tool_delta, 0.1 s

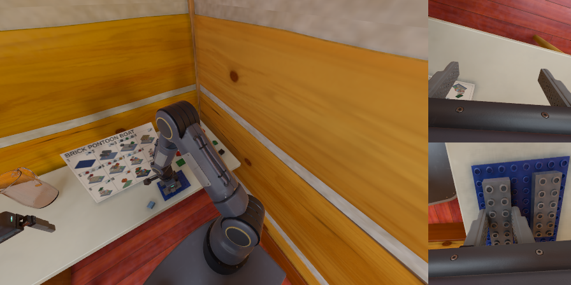R -230 742 353, -1 100 0, -57 0 82, 30. L -537 491 62, 0 100 0, -74 0 -68, 110. Base. Camera 1522, 0 73 68, 100 0 0

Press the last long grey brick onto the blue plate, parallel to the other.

R500499508500500500470 L500500500500500500500 B500500500
